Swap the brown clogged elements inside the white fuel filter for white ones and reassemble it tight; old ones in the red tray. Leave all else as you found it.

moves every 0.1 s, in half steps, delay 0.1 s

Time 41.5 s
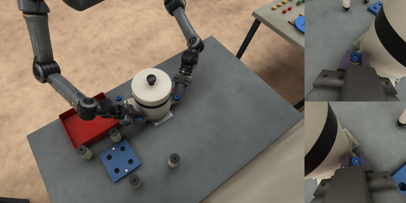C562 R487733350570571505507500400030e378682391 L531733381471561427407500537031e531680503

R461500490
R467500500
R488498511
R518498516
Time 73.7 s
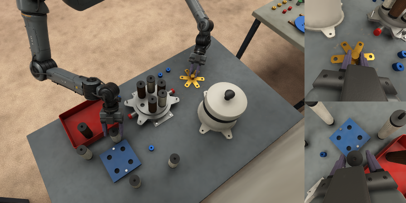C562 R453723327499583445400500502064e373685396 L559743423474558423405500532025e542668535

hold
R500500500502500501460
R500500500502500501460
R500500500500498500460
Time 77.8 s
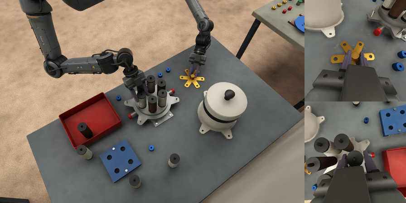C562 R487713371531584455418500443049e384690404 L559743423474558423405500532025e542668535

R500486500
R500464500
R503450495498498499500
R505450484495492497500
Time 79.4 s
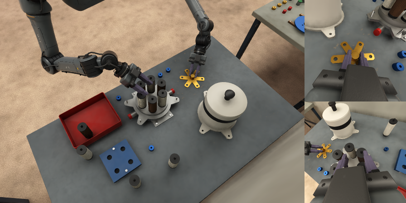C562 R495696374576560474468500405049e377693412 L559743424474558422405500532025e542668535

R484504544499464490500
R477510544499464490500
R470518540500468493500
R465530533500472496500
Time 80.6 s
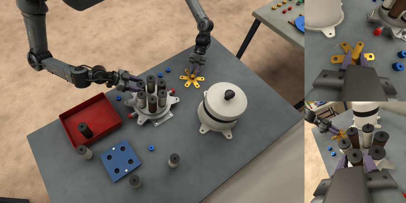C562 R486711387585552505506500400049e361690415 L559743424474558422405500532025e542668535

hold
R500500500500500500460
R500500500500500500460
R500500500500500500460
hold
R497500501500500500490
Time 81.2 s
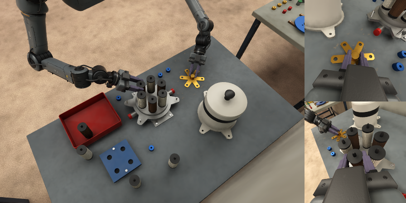C562 R486711387585552505506500400042e361690415 L559743424474558422405500532025e542668535

R497500501500500500490
R500486500500500500490
R500464500
R492448495
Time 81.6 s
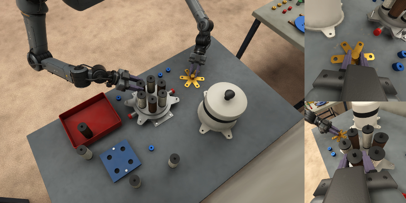C562 R486708387585552505506500400042e361690415 L559743424474558422405500532025e542668535

R476444485
R453460473500498500500
R430484458500496500500e450474482
R414502448500496500500
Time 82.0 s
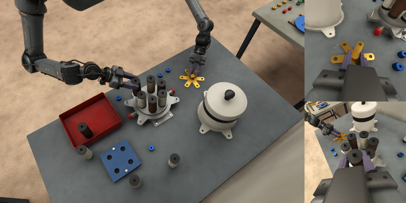C562 R479699383585553506507500400042e357687409 L559743424474557422405500532025e542668535

R411506446500496500500
R411504446
R412502445500498500500
R411502446500496500500
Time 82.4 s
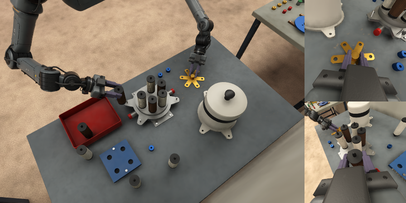C562 R459700371585553508509500400042e343679407 L559743424474557422405500532025e542668535

R409500450500496500500e454464502
R408500451500496500500
R407502456
R410510460500498500500
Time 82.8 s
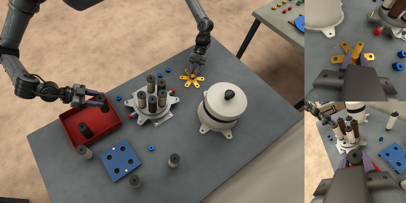C562 R439700360585552510512500401042e332671407 L559743424474557422405500532025e542668535

R419524468500498500500
R443542481500498500500
R474562493
R496570500
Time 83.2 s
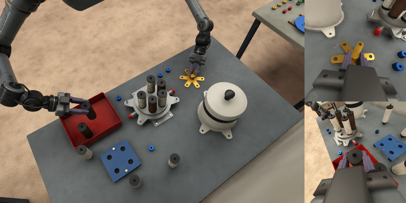C562 R424707354584552512514500401042e326665408 L559743424474557422405500532025e542668535

R502560501
R500546500
R500532500
R500518500
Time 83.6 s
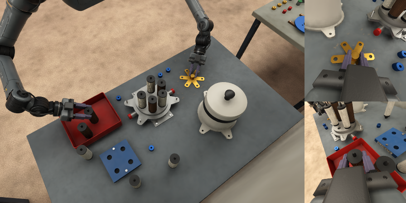C562 R424719355584552512514500401042e328668409 L559743424474558422405500532025e542668535

hold
R498502499
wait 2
R500502500499500502522
hold
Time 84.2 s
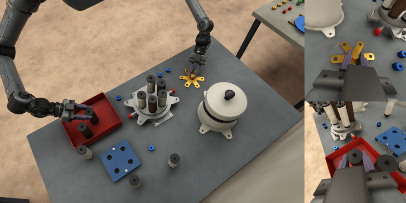C562 R424720355585552512514500401042e328668409 L559743424474558422405500532025e542668535

hold
hold
hold
hold
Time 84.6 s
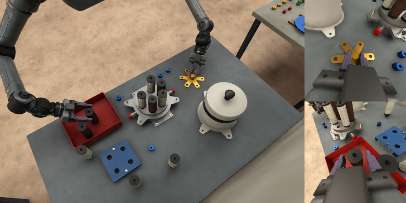C562 R424720355584553512514500401064e328668409 L559743424474558422405500532025e542668535

R497486498
R492464497
R494446491501502498500
R505438482500506496500
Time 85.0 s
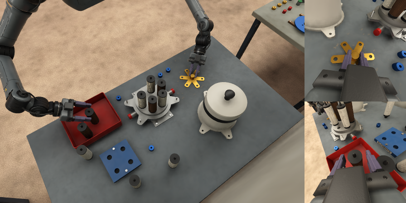C562 R423717354584553511514500401064e327667409 L559743424474557422405500532025e542668535

R516440460502514494500
R522452436500526493500
R513466419500534493500
R497474415500536496500
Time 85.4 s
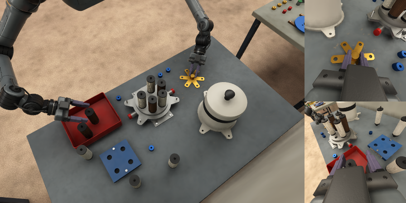C562 R426704345587549502502500400064e328667408 L559743424474557422405500532025e542668535

R479482413500536500500
R466490415500536504500
R461502419502534508500
R460514421504534509500
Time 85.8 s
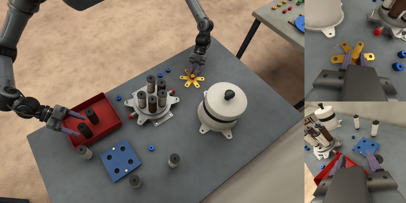C562 R422700327584549478475500403064e330670408 L559743424474557422405500532025e542668535

R468526430503528511500
R484538450504520509500
R495532471503510507500
R499516490
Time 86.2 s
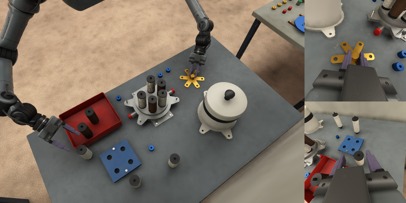C562 R416705312575555463456500410064e333670404 L559743424474558422405500532025e542668535

R499502497499502502500
hold
R499502502500500500500
R506512499
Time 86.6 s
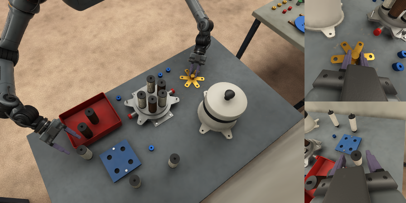C562 R416707311573557462454500411064e333670404 L559743424474558422405500532025e542668535

R516532493
R521548489
R524552489
R520544491
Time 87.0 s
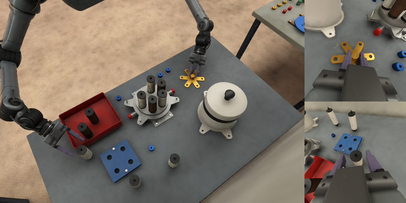C562 R419714309573557463455500411064e336672403 L559743424474558422405500532025e542668535

R513532494
R507518497
R501508498
hold
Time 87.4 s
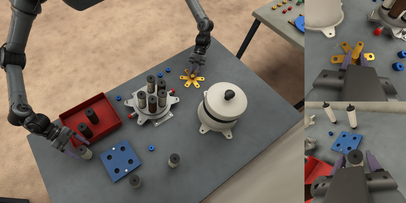C562 R422721308573557463455500411064e340674401 L559743424474558423405500532025e542668535

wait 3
R500500500500500500460
R500500500500500500460
R500500500500500500460
hold
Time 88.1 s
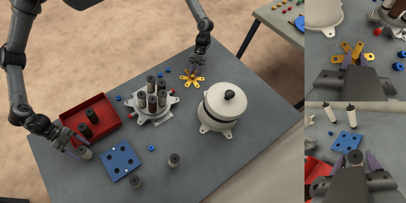C562 R422721308573557462455500411064e340674401 L559743424474558423405500532025e542668535

R500500500500500500460
R500500500500500500460
R500496500500500500490
R498476499500500500490
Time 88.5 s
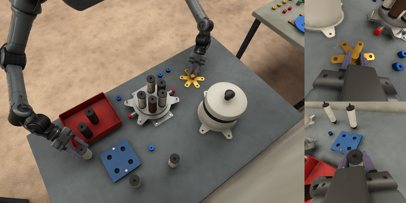C562 R422721308573557462455500411042e340674401 L559743424474558423405500532025e542668535

R498450499500500500490e492494497
R498428499
R502418504
R513420517500498500500
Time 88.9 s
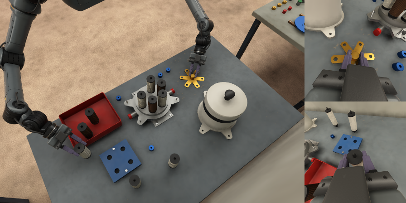C562 R422712308573557462454500411042e339673401 L559743424474558422405500532025e542668535

R526432538500494500500
R540458563501492498500
R552484582501488498500
R556500595500486500500
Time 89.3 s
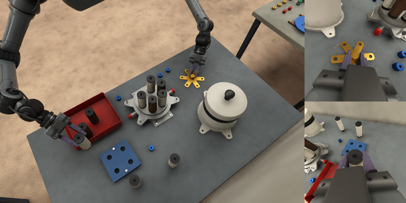C562 R427697316574557465457500410042e336671401 L559743423474558422405500532025e542668535

R556502595500486500500
R555504593501484498500
R556506592500482500500
R557508593500482500500
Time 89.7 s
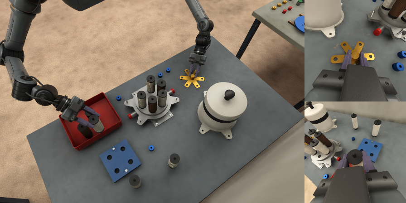C562 R440698336578557473467500405042e336675407 L559743423474558422405500532025e542668535

R558506591500484500500
R561504591500482500500e523522517
R562504589500482500500e530524512
R567502585501482498500
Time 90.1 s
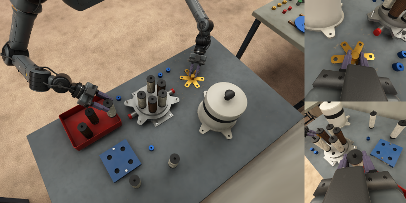C562 R453699356580557484480500402042e340679411 L559743423474558422405500532025e542668535

R571502583501482498500
R575500576500484500500
R577498572500486500500
R582498566500486500500
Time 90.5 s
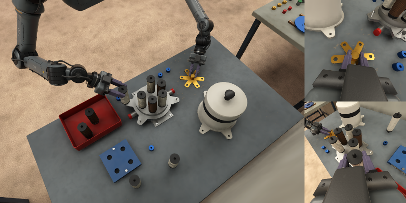C562 R469700375582557494493500400042e349684411 L559743423474558422405500532025e542668535

R578502556500488500500
R558518536500492500500
R530530519500496500500
R509522508500498500500
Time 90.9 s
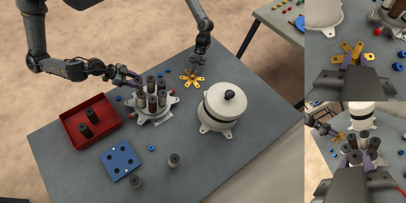C562 R485701386582557501501500400042e362689410 L559743423474558423405500532025e542668535

hold
R498500499
hold
R498502499
R498508499
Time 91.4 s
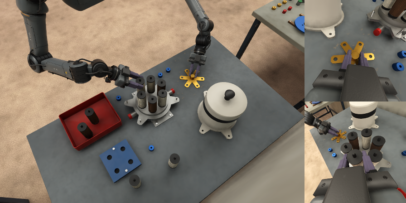C562 R486704387582557502502500400042e363690411 L559743423474558423405500532025e542668535

R499516497
R498520499
R498522499
R497524501e499506516
